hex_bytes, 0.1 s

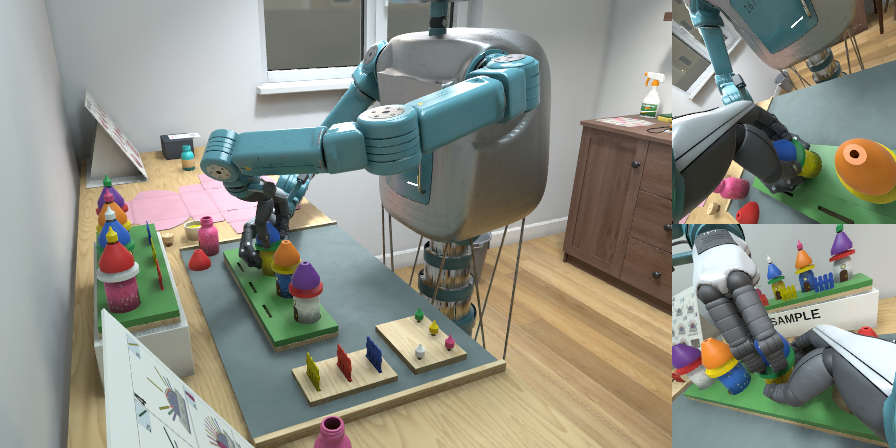R -137 458 957, 33 50 -80, -93 0 -38, 36, tips 18 20 124, 20 72 125, 5 72 125. L -128 411 952, 3 100 3, -41 4 -91, 34, tips 14 -21 124, 22 -66 124, 4 -74 125. Base. Camera 520, 0 37 93, 100 1 0

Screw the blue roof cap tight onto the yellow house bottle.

800800800800800800C6280080080080080080080080080080B7FF7FF7FA8067F9CCB800800800800800800800800800800800800
